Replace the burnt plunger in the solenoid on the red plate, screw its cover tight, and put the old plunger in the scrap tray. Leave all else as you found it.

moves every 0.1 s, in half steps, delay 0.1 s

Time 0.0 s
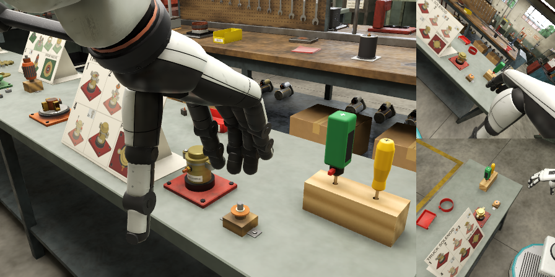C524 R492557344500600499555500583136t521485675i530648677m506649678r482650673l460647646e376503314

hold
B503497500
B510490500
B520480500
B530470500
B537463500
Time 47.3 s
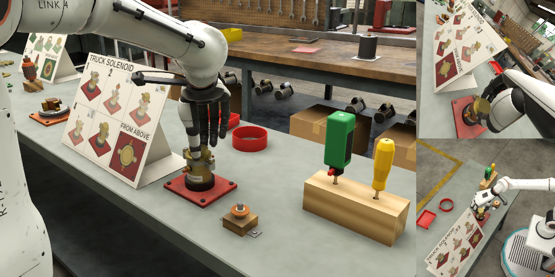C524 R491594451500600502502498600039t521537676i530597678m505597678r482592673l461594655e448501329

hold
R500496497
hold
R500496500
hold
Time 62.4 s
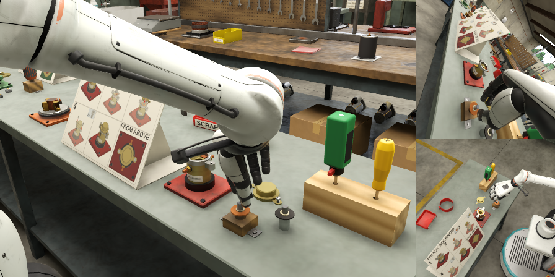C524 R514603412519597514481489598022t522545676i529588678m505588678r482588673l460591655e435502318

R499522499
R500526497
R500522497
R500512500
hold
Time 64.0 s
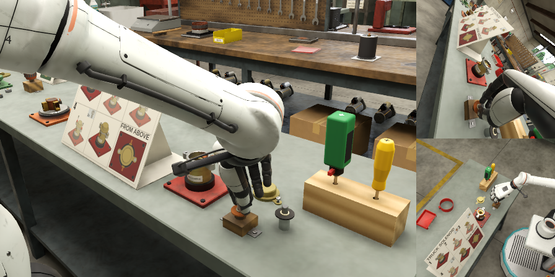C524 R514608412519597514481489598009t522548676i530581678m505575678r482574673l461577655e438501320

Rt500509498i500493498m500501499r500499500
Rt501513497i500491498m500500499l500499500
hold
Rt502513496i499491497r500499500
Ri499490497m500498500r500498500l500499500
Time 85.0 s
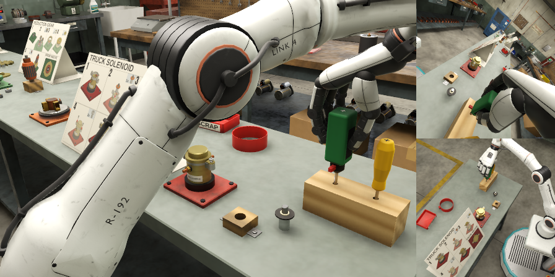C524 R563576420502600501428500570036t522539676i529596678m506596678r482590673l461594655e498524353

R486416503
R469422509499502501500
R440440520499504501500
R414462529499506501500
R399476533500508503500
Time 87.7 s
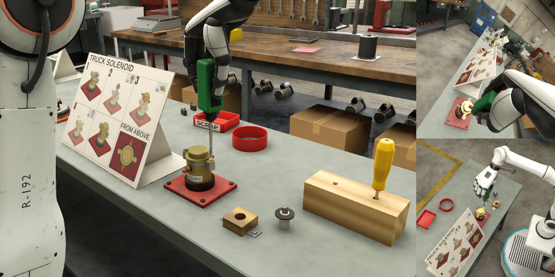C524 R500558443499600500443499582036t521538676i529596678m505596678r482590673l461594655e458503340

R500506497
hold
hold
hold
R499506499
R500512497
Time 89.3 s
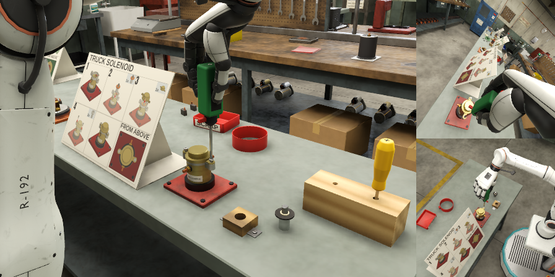C524 R500560443499600501443499582036t521539676i529596678m505596678r482590673l461594655e457503339

hold
hold
hold
hold
hold
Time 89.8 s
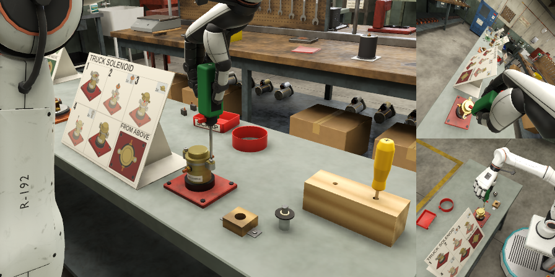C524 R500560443499600501443499582036t521539676i529596678m505596678r482590673l461594655e457503339

hold
hold
R501510499
hold
hold
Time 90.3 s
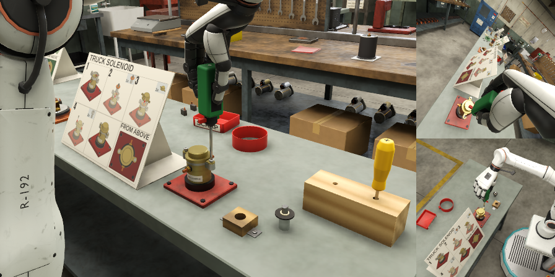C524 R500560443499600501443499582036t521539676i529596678m505596678r482590673l461594655e457503339

R499510499
hold
R501510499
hold
R501510499
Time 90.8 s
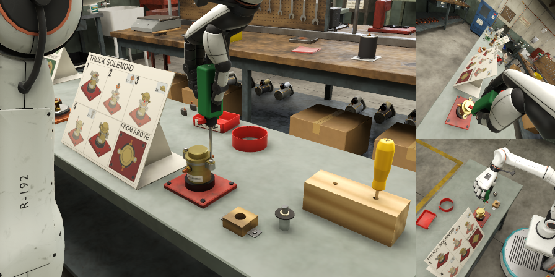C524 R500560443499600501443499582036t521539676i529596678m505596678r482590673l461594655e457503339

hold
hold
hold
hold
hold
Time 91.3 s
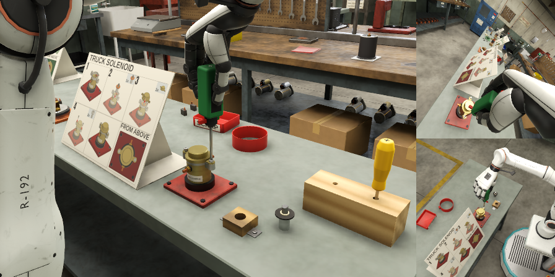C524 R500560443499600501443499582036t521539676i529596678m505596678r482590673l461594655e457503339

hold
hold
hold
hold
hold
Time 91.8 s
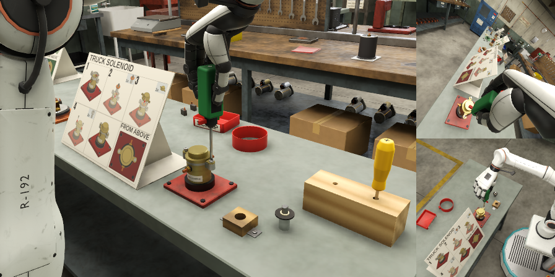C524 R500561443499600501443499582036t521539676i529596678m505596678r482590673l461594655e457503339

hold
R500508497
hold
hold
R500508500
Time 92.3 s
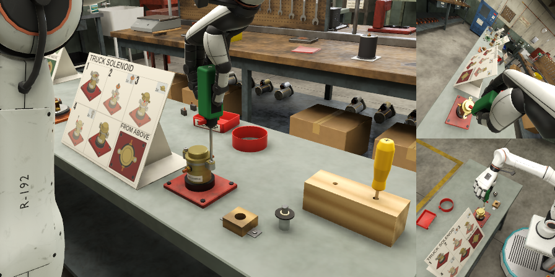C524 R500561442499600501443499582036t520538676i529595678m505596678r482590673l461594655e457503339

Ri500485496m501487495
Rt509529492m501486495
R503508500t514530491i500489497m500485494
R503508500t518531492i499492498
Rt519531492
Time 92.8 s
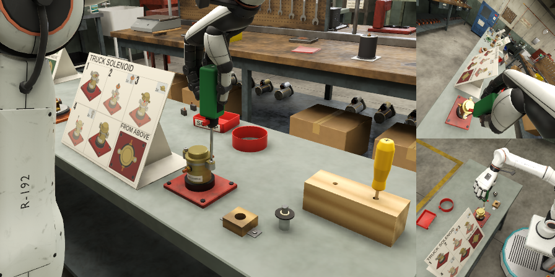C524 R500561442499600501441499581036t510537675i531590677m507598678r482590673l461594655e458503339

Rt520531492i499491498
Rt521531491m499484495
hold
Rt522532491
hold
R501508499500504500500t523532491i498490497
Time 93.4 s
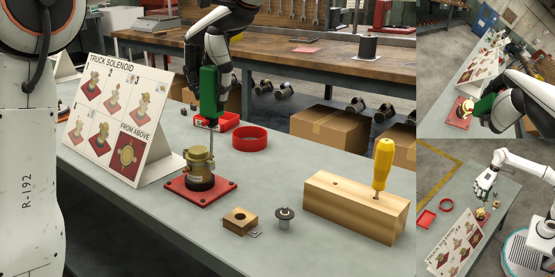C524 R500561443499600501441499581036t511537676i531591677m507598678r482590673l461594655e458503340

R501506499500498500500t524532491
R501504499500492500500
R500502500500484500500t524532490
R499498499500478500500
R499496499500482500500
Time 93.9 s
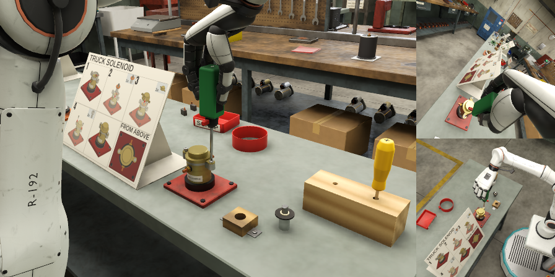C524 R500561443499600501433499574036t516537676i530592677m506597678r482590673l461594655e460504342

R499494499500488500500t518532490i499486496m499486495
R497492497
R497490497499502501500
R497488497
R499486499
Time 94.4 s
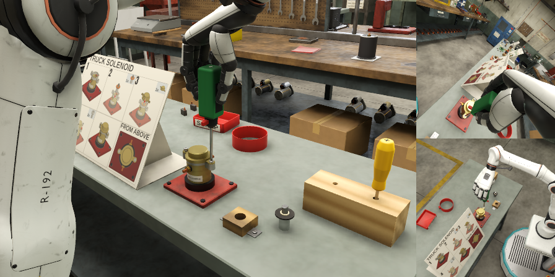C524 R500560443499600500424499564036t522537676i530594678m505595678r482590673l461594655e463506347

R498484496
R498480496
R498474496t513531490m500488495
R497464497t502531490m501490497
R492446503503506500500
R482434513503510500500
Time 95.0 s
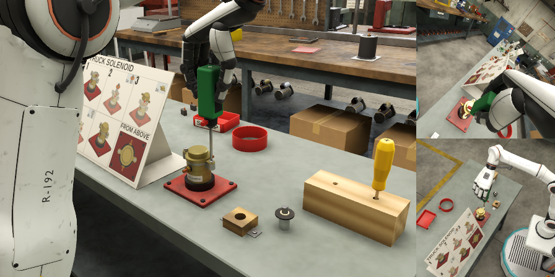C524 R500558443499600500424499565036t526538676i530595678m505596678r482590673l461594655e463505346

R461462535499520499500
R441496559497530500500
R436506561500530500500
R447508546503524500500
R471516525503514500500
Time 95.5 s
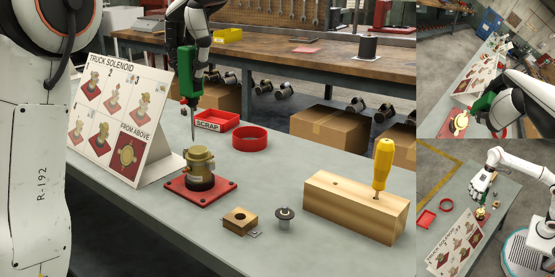C524 R487550455499600500439500580036t525538676i530595678m505596679r482590673l461594655e458504346

R489522509
R500518500
R500508497
hold
R500498497
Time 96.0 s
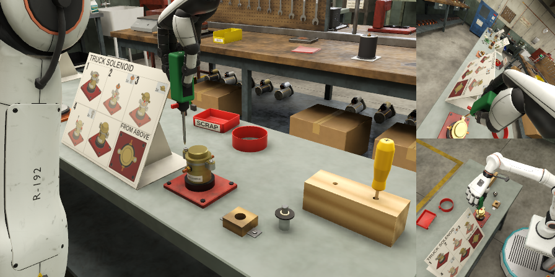C524 R484554458499600501443499582036t525538676i530595678m505597679r482590673l461594655e457504345

hold
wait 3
R501498496
hold
hold
Rt501530491
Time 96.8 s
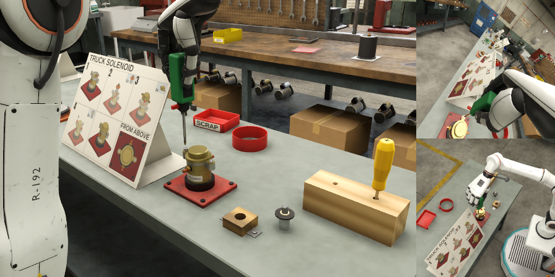C524 R485555458499600501443499582036t525538676i530595678m505597679r482590673l461594655e457504345

hold
hold
R500498500
R500500503
R500504503
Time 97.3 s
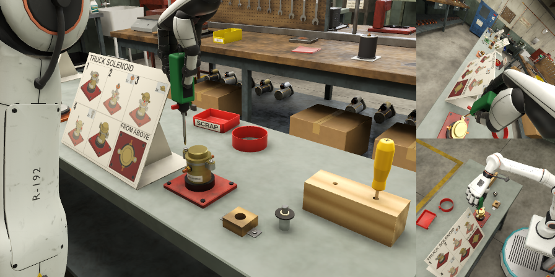C524 R485555458499600501443499582036t525538676i530595678m505597679r482590673l461594655e457504345

R500506497
R498506496
R500504497
hold
hold
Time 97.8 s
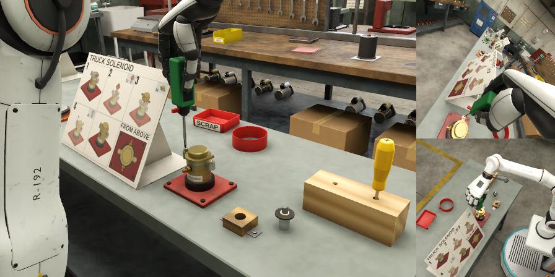C524 R485557458499600501443499582036t525538676i530595678m505597679r482590673l461594655e457504345

hold
R500504497
R500512497
R500512497
R500512497
hold
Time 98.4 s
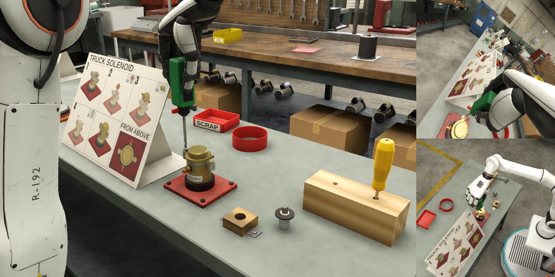C524 R485558458499600501443498582036t526539676i530596678m505597679r482590673l461594655e457504345

hold
hold
hold
hold
hold
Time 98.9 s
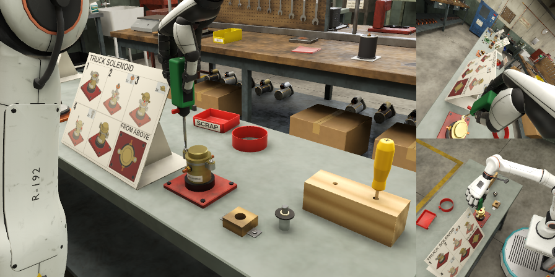C524 R485558458499600501443498582036t526539676i530596678m505597679r482590673l461594655e457504345

hold
hold
hold
hold
R500510497
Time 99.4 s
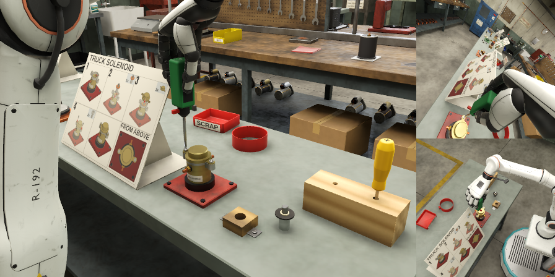C524 R485558458499600501443498582036t526539676i530596678m505597679r482590673l461594655e457504345

hold
Rt502529491i500483495m500488495
R501510499
hold
R500510497
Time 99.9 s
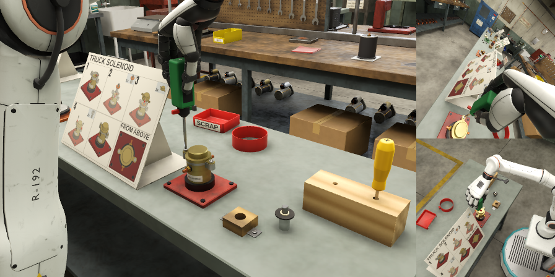C524 R485558458499600501443499582036t527539676i530596678m505596678r482590673l461594655e457504345

R500510497
hold
hold
hold
hold
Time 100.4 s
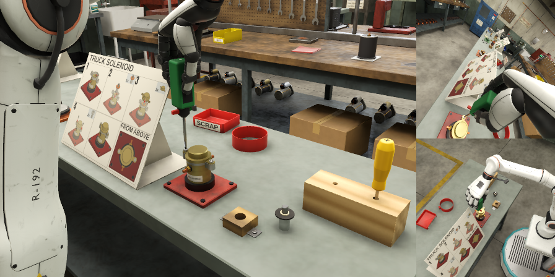C524 R485558458499600501443499582036t527539676i530596678m505596678r482590673l461594655e457504345

Rt499529491m501489496
R501510499
hold
hold
R500510497
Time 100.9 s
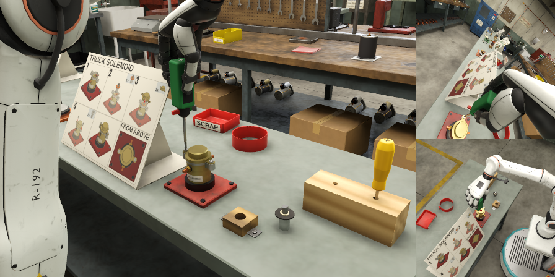C524 R485559458499600501443499582036t527539676i530596678m505596678r482590673l461594655e457504345

hold
hold
hold
hold
hold
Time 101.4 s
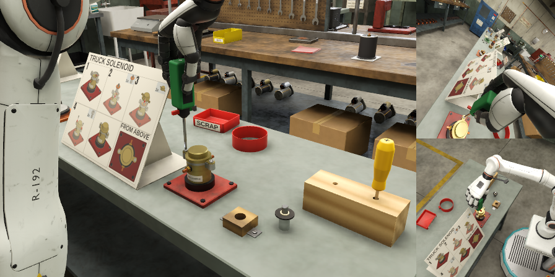C524 R485559458499600501443499582036t527539676i530596678m505596678r482590673l461594655e457504345

hold
R501508499
hold
hold
R500508497
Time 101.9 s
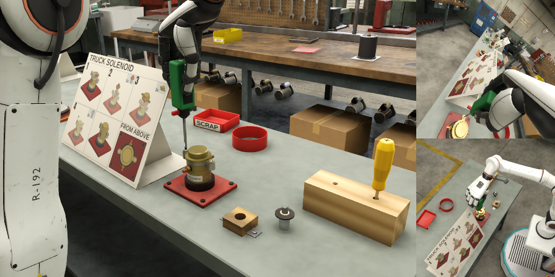C524 R485559458499600501443499582036t527539676i530596678m505596678r482590673l461594655e457504345

hold
hold
R501508499
hold
hold
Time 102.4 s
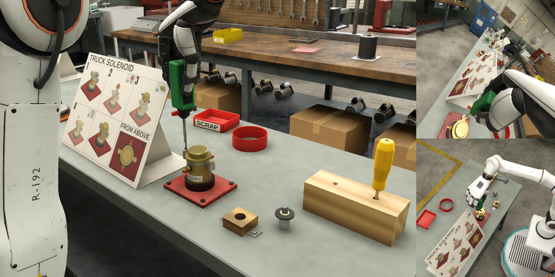C524 R485559458499600501443499582036t527539676i530596678m505596678r482590673l461594655e457504345

R500508497
hold
R501508499500502500500
Rt507530491i499485496m501486496
Rt511531491i499487497m500485496
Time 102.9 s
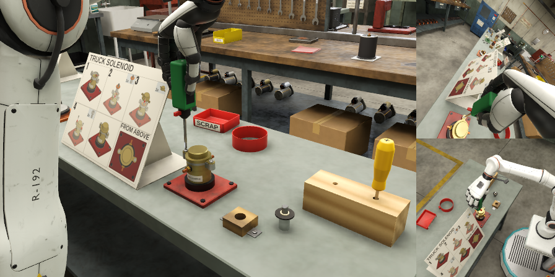C524 R485559458499600501442499582037t518537676i531593677m506599678r482590673l461594655e457504345

Rt515532491i498489497
hold
Rt517533490
R500506500500498500500
R500504500500488500500t518533490
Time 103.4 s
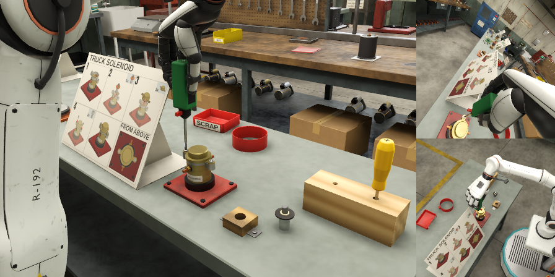C524 R485559458499600502440498580038t516537676i530592677m506599679r482590673l461594655e457504345

R500500500500482500500
R500498500499478501500t517533490
R499496499499480501500
R499494499500486500500
R497492497t511532490i499485496m500488496
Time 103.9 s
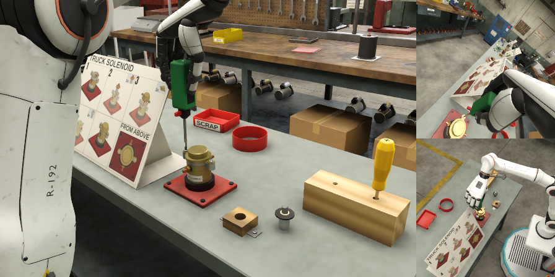C524 R485559459499600501425499566037t525537676i530594678m505597679r482590673l461594655e461507352

R498490496
R498486496
R498484496500502500500
R498482496
R500480497
R500474497t498530490m501489496
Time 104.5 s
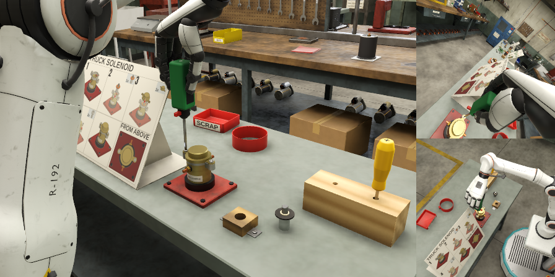C524 R485559458499600501424499565037t526538677i530595678m505597679r482590673l461594655e461507352

R500466497
R501444493
R512446484
R537468464
R561488442
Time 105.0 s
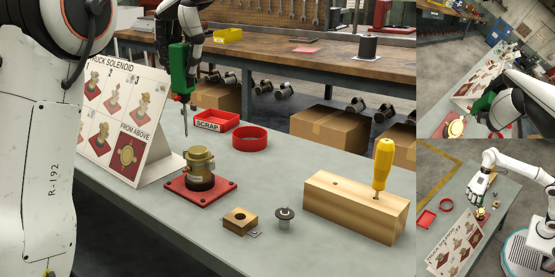C524 R486548457499600502424498566036t524539676i529596678m505597679r482590673l461594655e462507352

R580498433499502501500
R589502436499504501500
R595508447499506499500
R599510454497506497500
R601510458497506500500
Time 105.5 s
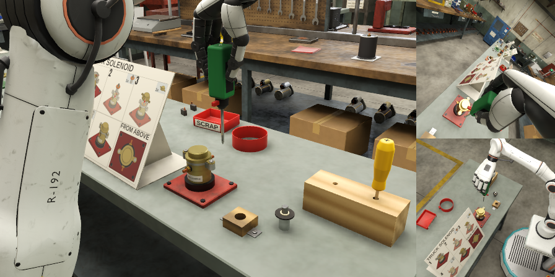C524 R512549440499600502427498569036t524539676i529596678m505597679r482590673l461594655e469508349

R602512459499506499500
R604512458499506499500
R600510460497506497500
R602510459497508497500
R601510458500508497500
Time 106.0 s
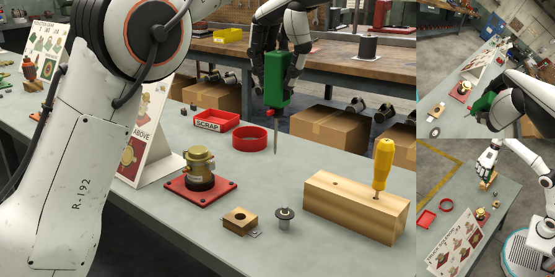C524 R539551430500600502432498573036t524539676i529596678m505597679r482590673l461594655e484515352

R597512460500506497500t501529491i500483495
R590512464500506497500
R570516473
R548522479499502499500
R529524487
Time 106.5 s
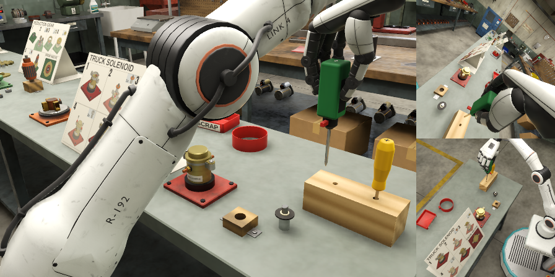C524 R561555422500600503435498576036t524539676i530596678m505597679r482590673l461594655e499526353

R518522490
R507510496
R501502496
R499498499
R499498499
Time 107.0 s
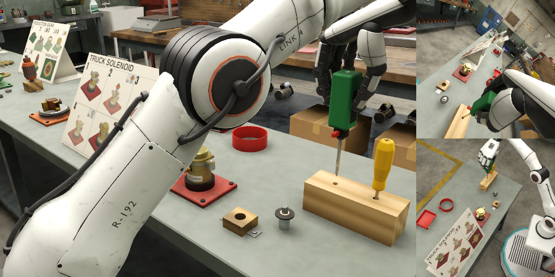C524 R564559421501600502435499576036t525539676i530596678m505597679r482590673l461594655e501527353

hold
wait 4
R496496499t502529491
R494496500
hold
hold
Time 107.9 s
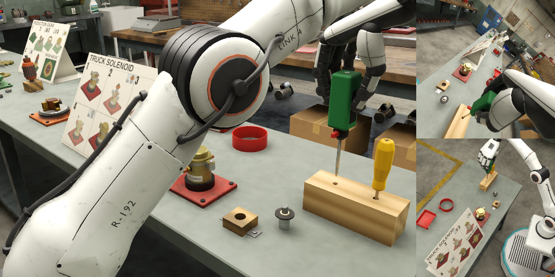C524 R563559421501600502435499576036t525539676i530596678m505597679r482590673l461594655e501527353

hold
R497506497
R496516499
R497524500
R497524500
R497534497
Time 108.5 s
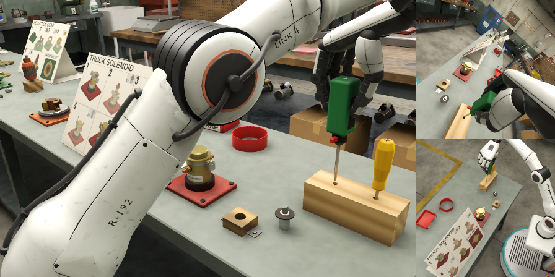C524 R563563421501600502435499576036t525539676i530596678m505597679r482590673l461594655e499525352

R497544497
R499550499
R499548499
R499536499
R497524497t501522493i499487496m500491497
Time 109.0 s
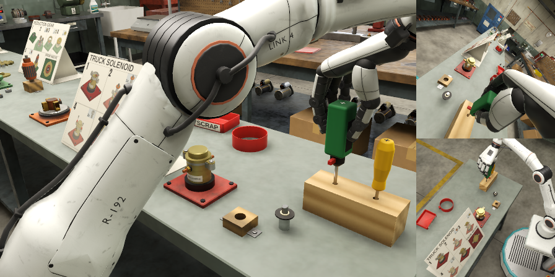C524 R563577421501600502435499576036t525539676i530596678m505597679r482590673l461594655e497523351

R497510497t500508498i500496499m500497499
Rt500499500i500501500m500501500l500501500
Rt500499500i500501500r500502500l500502500
Rt500498500i500502500m500502500r500503500l500503500
Rt500498500i500502500m500502500r500504500l500503500
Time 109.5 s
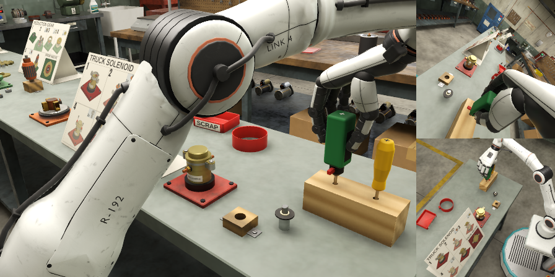C524 R563579421501600502435499576041t526536676i530598678m505599679r482591673l461595655e496522351

Rt499495500i500505500m500505500r500507500l500507500
Rt498490500i500509500m500509499r500513500l500515500
Rt497491500m500507499r500513500
Rt497494500i500504500
hold
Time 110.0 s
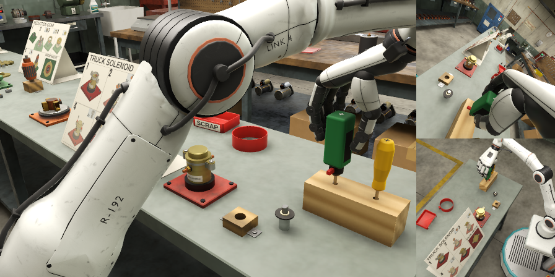C524 R563579421501600502435499576059t523527676i530607678m505608678r482606673l461610655e496522351

Rm501499500
Rt499500500
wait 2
R486498486
R470498471
R451494450
